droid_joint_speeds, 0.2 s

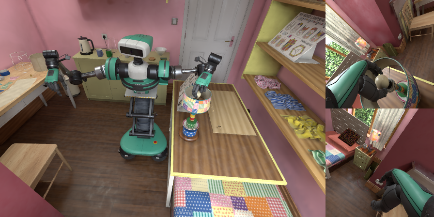R joints 39 72 21 108 88 -105 16, 416 -411 1149, 0 17 -99, 100 10 2, 39, tips 15 10 125, 15 83 126, 6 44 74, -10 40 66, -21 39 59. L joints 73 98 -26 101 118 -93 -22, 380 426 1168, -1 0 -100, -81 59 1, 38, tips 16 -20 124, 24 -73 125, 6 -73 125, -10 -41 57, -22 -41 52. Torso joints 214. Base. Camera 1189 237 1705, -77 -2 -64, -6 100 3

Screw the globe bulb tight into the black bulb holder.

[-0.01, -0.01, 0.02, 0.00, -0.01, -0.01, -0.01, 0.60, 0.000, 0.000, 0.000, 0.000, 0.000, 0.000, 0.000, 0.000, 0.000, 0.000, 0.000, 0.000, 0.000, 0.000, 0.000, -0.15, 0.53, 0.05, 0.64, -0.53, 0.54, 1.63, 0.58, -0.001, 0.011, 0.000, -0.002, -0.011, -0.001, 0.000, -0.012, 0.000, 0.000, 0.000, 0.000, 0.000, 0.000, 0.000, 0.000, 0.000, 0.000, 0.00]
